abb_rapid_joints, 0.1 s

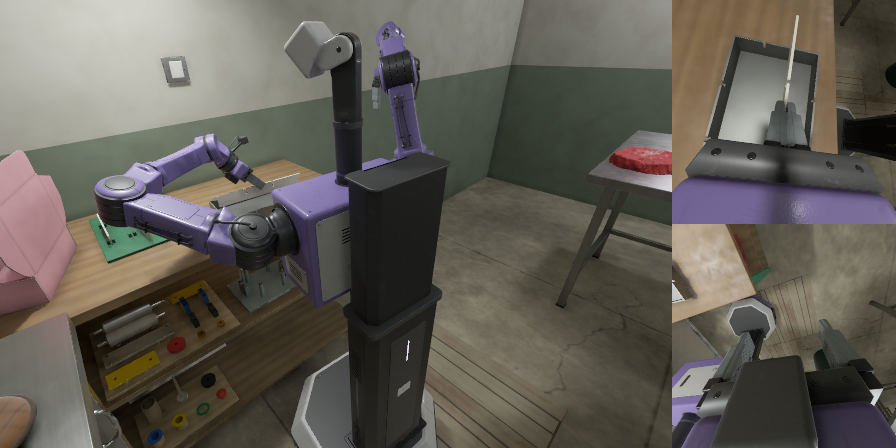R joints 169 -7 -43 78 55 -122 2, 402 -420 320, 0 0 -100, 0 -100 0, 94. L joints 117 49 73 104 116 67 -61, 494 75 107, 3 -67 -74, -100 -5 0, 3. Torso joints 591. Base. Camera -514 431 537, 72 -48 -50, -57 -82 -4
T_ROB_R: MoveAbsJ [168.8,-6.6,-42.9,78.3,54.8,-121.5,1.7], vmax, fine, tool0;
T_ROB_R: g_MoveTo 94.0;
T_ROB_L: MoveAbsJ [117.0,49.2,73.2,104.4,116.1,66.7,-61.2], vmax, fine, tool0;
T_ROB_L: g_MoveTo 2.6;
Set_torso [591.4];
Set_base [0.0,0.0,0.0];

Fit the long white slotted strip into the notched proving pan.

T_ROB_L: MoveAbsJ [116.3,48.9,73.2,104.8,116.1,65.9,-61.2], vmax, fine, tool0;
T_ROB_L: g_MoveTo 0.0;
Set_base [0.1,0.0,0.0];
